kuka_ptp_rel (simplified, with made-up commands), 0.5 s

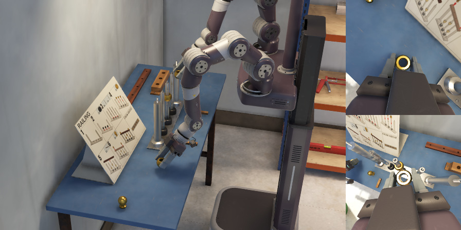R joints -29 8 39 115 0 -22 1, 429 21 255, 56 32 -76, 49 -87 -1, 43. L joints 34 47 47 93 0 -47 0, 409 426 50, 53 36 -77, 56 -83 0, 42. Torso joints 788. Base. Camera -27 2129 1415, 19 -82 -54, -97 -23 1

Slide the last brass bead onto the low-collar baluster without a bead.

R: PTP_REL {A1 6.18, A2 1.43, A3 -1.90, A4 -3.00, A5 1.07, A6 3.72, A7 -1.12}
R: GRIP(33.3)
L: PTP_REL {A1 0.10, A2 -0.04, A3 0.04, A4 0.06, A5 -0.12, A6 -0.09, A7 0.03}
L: GRIP(32.1)
